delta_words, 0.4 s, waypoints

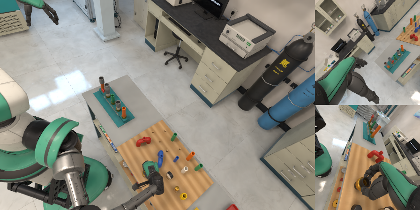R 91 1040 244, 0 100 1, -24 -1 97, 27, tips 15 25 124, 24 66 126, 6 67 125, -10 40 63, -21 39 57. L -474 546 795, 0 100 0, -92 0 -38, 96, tips 15 12 123, 21 -106 124, 4 -106 125, -13 -107 122, -28 -104 102. Base. Camera 1111, 12 82 56, 99 -15 0

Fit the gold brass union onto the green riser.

R left 1 up 15 away 2 close 15t501512498i499493498m500495499r500500495l500501496 L right 0
